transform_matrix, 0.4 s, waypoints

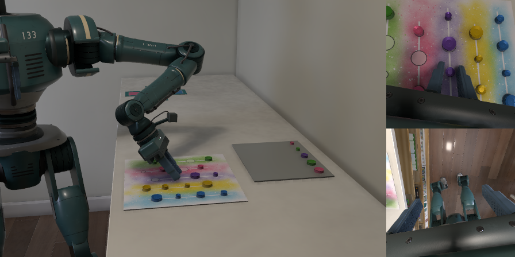R 347 -61 281, 0 0 -100, 0 -100 0, 110. L 373 371 19, 30 49 -82, 85 -52 0, 24. Base. Camera 1334 -53 510, -85 42 -33, 45 90 0
right matrix: 1.000 -0.001 0.000 0.347 -0.001 -1.000 0.001 -0.061 0.000 -0.001 -1.000 0.281; gripper: 0.110
left matrix: 0.423 0.854 0.302 0.373 0.698 -0.520 0.493 0.371 0.578 0.003 -0.816 0.019; gripper: 0.024
base: 0.000 0.000 0.000

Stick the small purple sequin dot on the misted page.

left matrix: 0.422 0.854 0.304 0.373 0.698 -0.520 0.492 0.371 0.578 0.004 -0.816 0.031
